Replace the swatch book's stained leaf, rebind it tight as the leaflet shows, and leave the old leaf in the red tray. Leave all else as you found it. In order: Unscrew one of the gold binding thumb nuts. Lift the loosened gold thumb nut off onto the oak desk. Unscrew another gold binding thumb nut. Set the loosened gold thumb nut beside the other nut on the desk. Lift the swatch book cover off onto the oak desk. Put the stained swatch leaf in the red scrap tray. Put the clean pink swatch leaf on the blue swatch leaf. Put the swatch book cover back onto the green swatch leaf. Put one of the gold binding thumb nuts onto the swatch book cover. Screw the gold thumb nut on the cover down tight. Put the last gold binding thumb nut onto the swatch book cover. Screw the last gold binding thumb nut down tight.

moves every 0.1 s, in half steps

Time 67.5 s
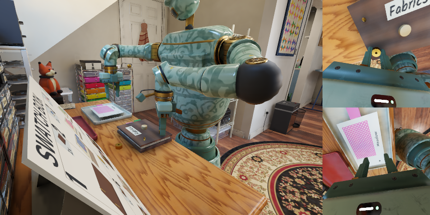C518 R438554463500600500579500562044e426492535 L505569392500600499479501598024e552510337

L501496501503386503500e500486497
L500498500501386501500
L499498501501412501500
L499498501501456501500
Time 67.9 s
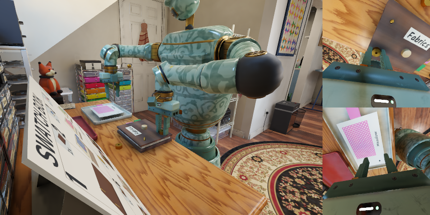C518 R438554463500600500579500562044e426492535 L506569392500600499421501561023e552507337

hold
L500498500501498501500
hold
hold
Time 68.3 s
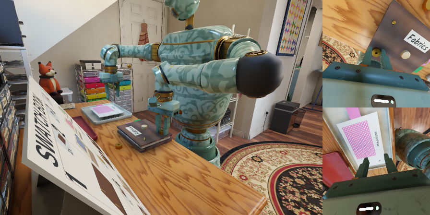C518 R438554463500600500579500562044e426492535 L506569392500600500419500559023e552506337

L499498501500548500510
L499498501499594501500
L501498501499612501500e509522502
L503498500499614499500
